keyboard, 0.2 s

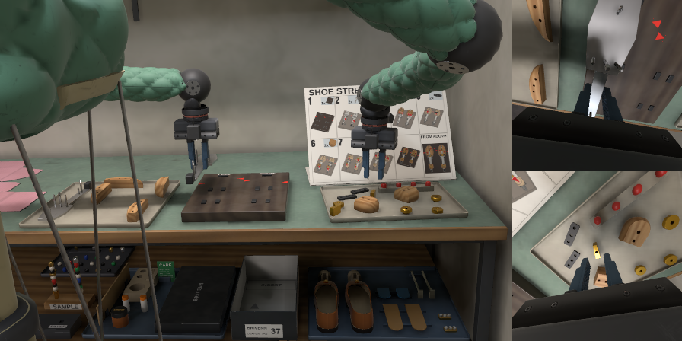R 287 433 1352, 0 100 0, 92 0 -40, 26. L -169 392 1379, -1 100 0, 100 1 -10, 21. Base. Camera 507, -1 29 96, 100 5 0

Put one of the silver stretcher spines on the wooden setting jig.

L> d47 s1 x21
